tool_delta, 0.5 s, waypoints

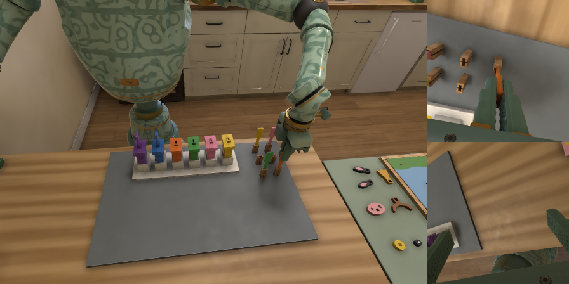R -535 381 416, 38 88 -29, -92 39 -1, 110. L 224 517 455, -1 100 2, 13 2 -99, 6. Base. Camera 626, 3 72 70, 100 -4 0

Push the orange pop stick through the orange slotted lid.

R500500500 L488495377499500506494 B500500500
